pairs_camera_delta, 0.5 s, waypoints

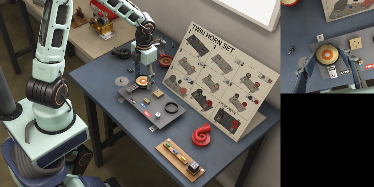R 14 -60 1437, -1 69 72, 64 56 -53, 71. Base. Camera 1056, 1 -69 -72

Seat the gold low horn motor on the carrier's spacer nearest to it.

position x=+0 y=-1 z=-1 rotation rx=+0.0 ry=-0.3 rz=-0.3 grip=+18 | base forward=+0 left=+0 turn_left=+0.0
